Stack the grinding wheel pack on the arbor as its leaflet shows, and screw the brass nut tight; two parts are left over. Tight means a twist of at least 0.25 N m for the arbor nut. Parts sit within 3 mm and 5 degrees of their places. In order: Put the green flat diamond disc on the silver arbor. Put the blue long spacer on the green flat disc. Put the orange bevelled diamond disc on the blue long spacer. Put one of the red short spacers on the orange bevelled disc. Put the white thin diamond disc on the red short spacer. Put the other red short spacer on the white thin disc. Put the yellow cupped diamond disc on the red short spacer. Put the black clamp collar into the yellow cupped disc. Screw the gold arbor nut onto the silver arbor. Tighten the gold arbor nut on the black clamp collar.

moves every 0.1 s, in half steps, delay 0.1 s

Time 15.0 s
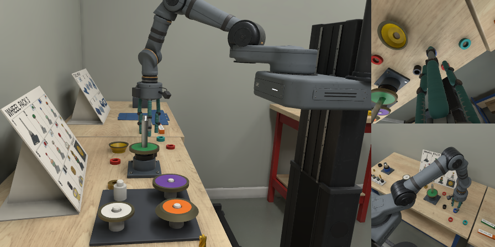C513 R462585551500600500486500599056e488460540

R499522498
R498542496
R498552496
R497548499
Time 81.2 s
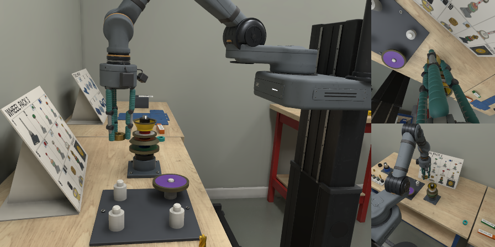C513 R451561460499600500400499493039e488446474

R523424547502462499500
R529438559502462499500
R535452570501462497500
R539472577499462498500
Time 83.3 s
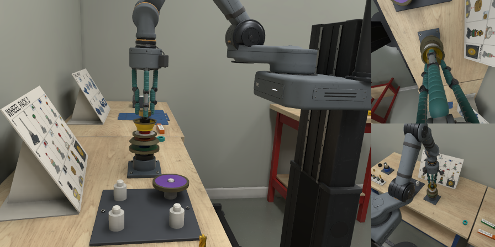C513 R466552490500600500425500434039e502432497

hold
hold
R500502500500522500500
R499502498500562500500
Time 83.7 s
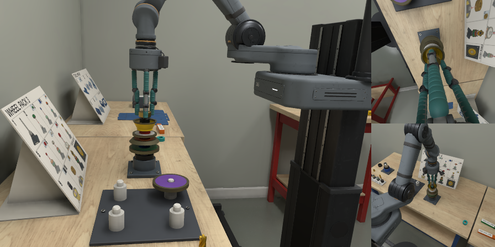C513 R466553491500600500424500435039e501433498

R499502498500592500500
R499502498500600500500
R499502498500602500500
R499502498500600500500
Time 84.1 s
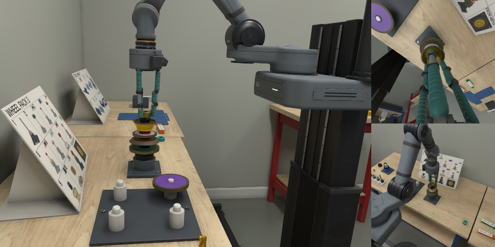C513 R466553491500600500400500496039e501432496

R499502498500602500500
R500502500500602500500
R500500500500600500500
R500500500500600500500
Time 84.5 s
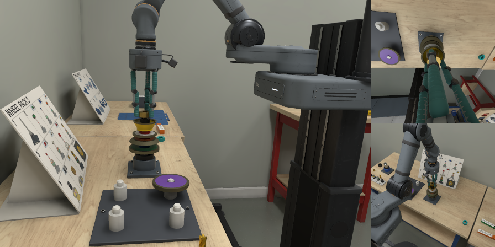C513 R466553491500600500425500566039e500432495

R499502498500600500500
R500502500500602500500
R500504500500602500500
R500504500500600500500
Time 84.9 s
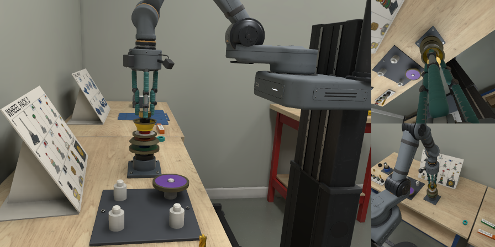C513 R466553491500600500491500600039e500431493

R500502500500600500500
R500502500500598500500
R500502500500600500500
R500502500500600500500
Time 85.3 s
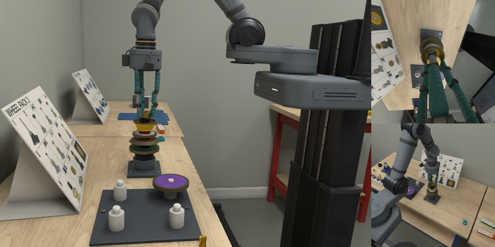C513 R466553491500600500561500579039e500431491

R500502500500600500500
R500502500500600500500
R500502500500600500500
R500502500500602500500
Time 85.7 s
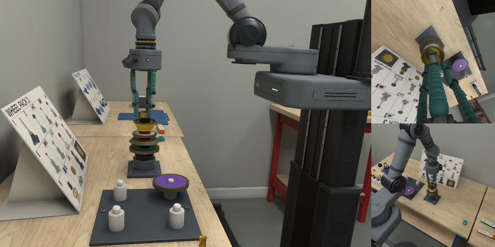C513 R466553491500600500599500515039e500431489

R500502500500600500500
R500502500500600500500
R500502500500600500500
R500500500500600500500
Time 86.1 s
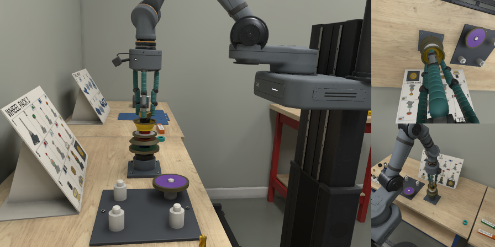C513 R466553491500600500582500443039e500432487

R500502500500600500500
R500502500500588500500
R500502500500552500500
hold
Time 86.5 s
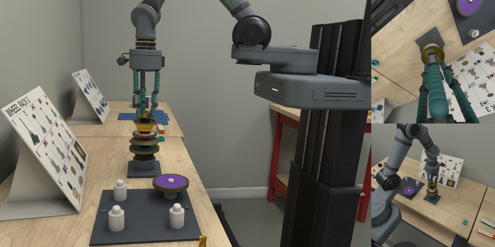C513 R466553491500600500529500404039e501432485

hold
R500500500500500500500
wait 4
R500502500500496500510
R501502497500486500508
